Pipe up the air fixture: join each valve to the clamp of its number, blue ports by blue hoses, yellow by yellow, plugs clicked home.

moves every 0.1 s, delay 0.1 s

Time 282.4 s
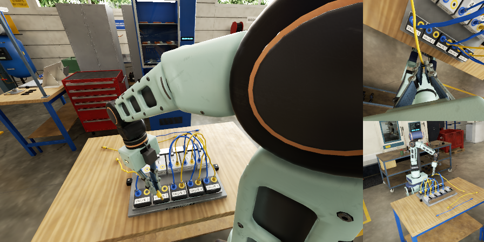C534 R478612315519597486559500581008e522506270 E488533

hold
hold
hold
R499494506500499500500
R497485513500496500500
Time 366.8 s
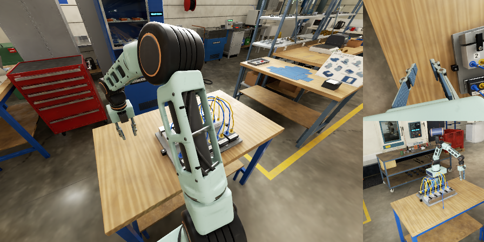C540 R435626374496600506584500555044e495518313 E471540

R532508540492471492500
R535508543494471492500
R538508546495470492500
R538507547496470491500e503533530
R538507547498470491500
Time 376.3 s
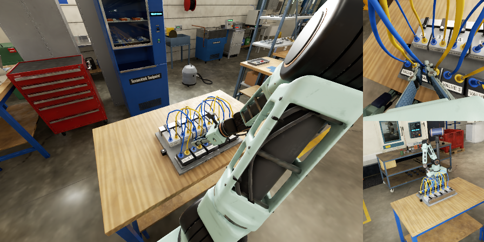C540 R518634365446577532551500586009e545511290 E471540

R500505500
R500505500
R500504500
R500504500
hold
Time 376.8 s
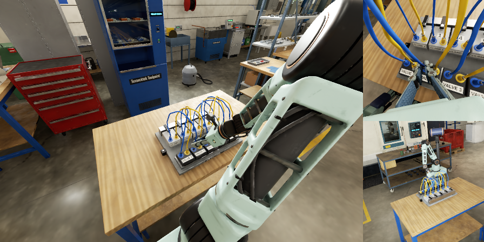C540 R518636365446577532551500586009e547512292 E471540

hold
hold
R500504500
R500507500
R500508500
R500508500
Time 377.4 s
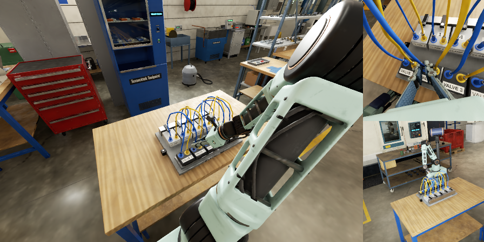C540 R518638365445577533551500586009e549513293 E471540

R500509500
R500509500
hold
hold
R499505500
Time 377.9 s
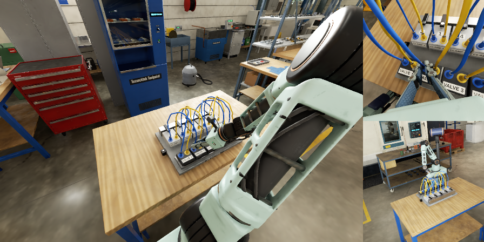C540 R518639365445577533551500586009e550513293 E471540

R499502500
R499500500
R500499500
hold
hold
R500499500500500500512
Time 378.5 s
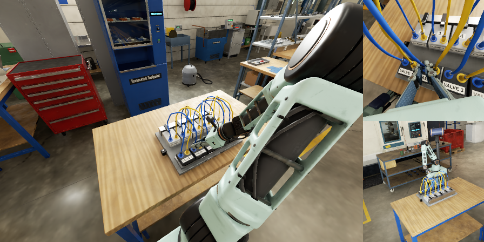C540 R518639365446578532551500586009e549513293 E471540

R500500500
hold
R500501500
hold
hold
hold
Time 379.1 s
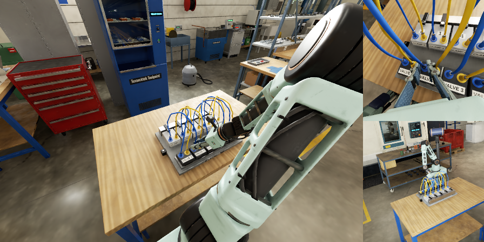C540 R518639365446578532551500586021e549513293 E471540

hold
R506494497
R512485493
R520472488
R525462485500500500539
R523464486
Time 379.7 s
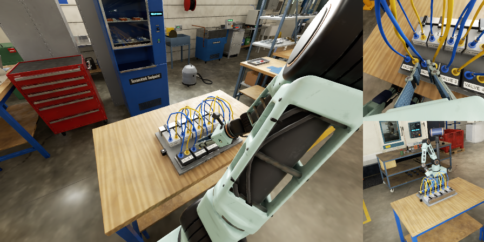C540 R525630361446578533552500586021e544509287 E471540

R518471489
R515475492
R514473492
R517467490
R519463489
